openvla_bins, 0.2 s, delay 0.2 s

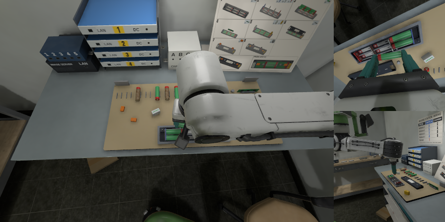R 71 45 410, 7 43 90, -98 -12 14, 64. Base. Head 18 65. Camera 472, 0 -42 -91

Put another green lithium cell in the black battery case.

131 134 134 129 126 120 167 128 128 128 128 128
